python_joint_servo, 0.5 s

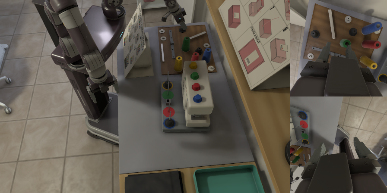R joints 33 -9 26 123 1 40 6, 275 -327 377, 0 0 -100, -64 -76 -1, 94. L joints 36 8 75 74 -4 -4 -2, 401 440 192, 36 26 -89, 52 -85 -4, 52. Torso joints 822. Base. Camera 696 -777 1226, -25 49 -83, 92 39 -5
right.servo_j([0.581, -0.166, 0.456, 2.144, 0.009, 0.705, 0.113])
right.gripper.move(0.094)
left.servo_j([0.637, 0.144, 1.309, 1.284, -0.062, -0.062, -0.030])
left.gripper.move(0.052)
torso.move(0.822)
base.move(0.000, 0.000, 0.000)

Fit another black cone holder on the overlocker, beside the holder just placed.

right.servo_j([0.580, -0.166, 0.457, 2.144, 0.007, 0.705, 0.116])
left.servo_j([0.862, 0.535, 1.282, 0.969, -0.002, -0.216, -0.019])
